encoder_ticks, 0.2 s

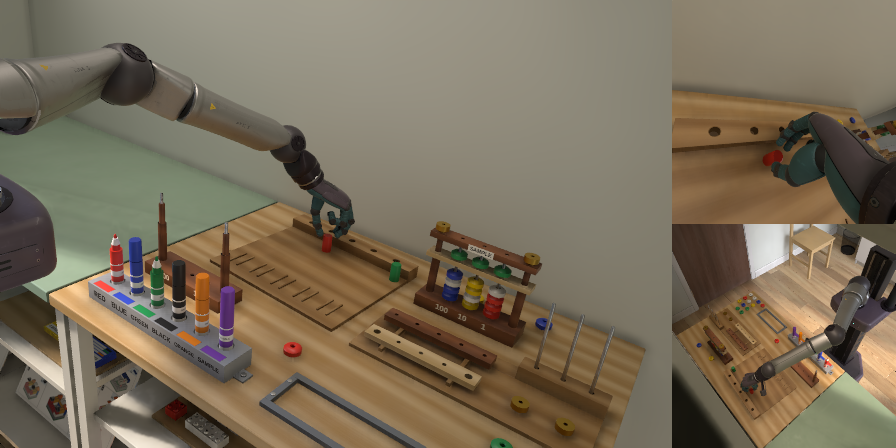R joints -22 91 -57 46 46 32 33, 788 -34 59, 0 0 -100, 79 -61 0, 24, tips 15 28 125, 24 67 125, 6 67 126, -10 40 66, -22 39 60. Torso joints 762. Base. Camera -161 -701 616, 75 51 -42, 60 -79 11
1799,3087,1396,2571,2574,2414,2420,24,15,28,125,24,67,125,6,67,126,-10,40,66,-22,39,60,762,0,0,2048

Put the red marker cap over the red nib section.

1804,3106,1396,2557,2573,2407,2432,21,15,29,124,24,66,125,6,66,125,-10,40,66,-21,39,60,762,0,0,2048
